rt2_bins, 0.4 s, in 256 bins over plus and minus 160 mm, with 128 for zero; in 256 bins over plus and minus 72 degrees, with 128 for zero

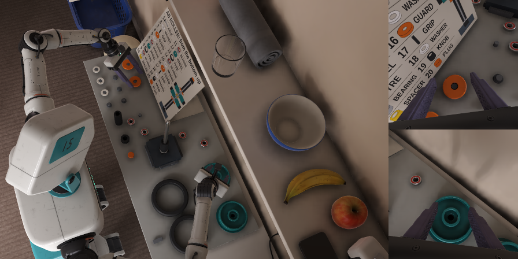R 630 -66 90, 51 34 -79, 56 -83 0, 67. L 457 494 58, 39 -47 -79, -77 -64 0, 76. Base. Camera 186 -373 1586, 26 32 -91, 92 -38 13

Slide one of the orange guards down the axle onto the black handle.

0 128 128 128 128 128 128 121 128 128 113 128 128 128 184 128 128 128
